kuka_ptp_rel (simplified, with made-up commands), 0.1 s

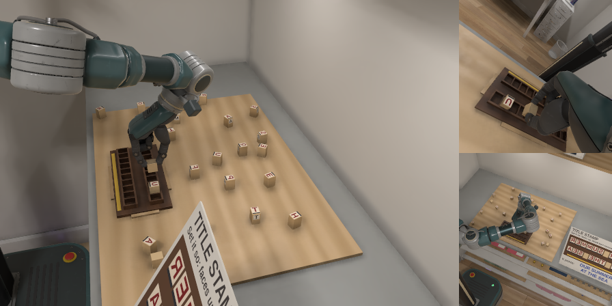R joints 98 49 -120 91 -62 96 37, 434 -255 82, 0 -1 -100, -100 1 0, 9, tips 15 29 124, 15 61 126, 6 44 66, -10 41 59, -21 39 53. Torso joints 679. Base. Camera 390 -1030 643, 23 78 -58, 96 -27 1

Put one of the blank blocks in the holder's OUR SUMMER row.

PTP_REL {A1 -0.66, A2 -0.20, A3 -0.06, A4 -0.37, A5 -0.31, A6 -0.51, A7 -0.23}
GRIP(0.0)
